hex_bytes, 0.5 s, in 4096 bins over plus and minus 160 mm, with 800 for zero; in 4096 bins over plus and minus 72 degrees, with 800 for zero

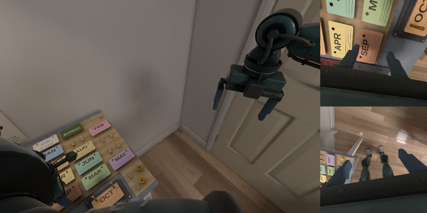R 219 292 299, 0 100 0, 94 0 -35, 110. L -329 567 169, -1 100 1, 65 1 -76, 65. Base. Head 20 43. Camera 628, 0 68 73, 100 0 0

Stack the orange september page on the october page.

80080080080080080000077578684180080080068C800800800800800
